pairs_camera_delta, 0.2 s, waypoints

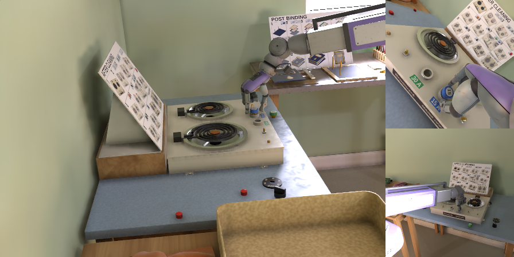R 219 -68 1587, 9 91 40, -96 19 -22, 19, tips 15 21 122, 15 74 123, 7 35 85, -8 31 77, -18 32 69. Base. Camera 662, -8 -92 -39

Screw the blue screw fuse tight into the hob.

position x=-1 y=-1 z=-1 rotation rx=-3.1 ry=-29.3 rz=-12.4 thumb thumb_x=+0 thumb_y=-1 thumb_z=+0 index index_x=+1 index_y=+1 index_z=+0 middle middle_x=+0 middle_y=+0 middle_z=+1 ring ring_x=+0 ring_y=+1 ring_z=+1 little little_x=+1 little_y=+1 little_z=+1
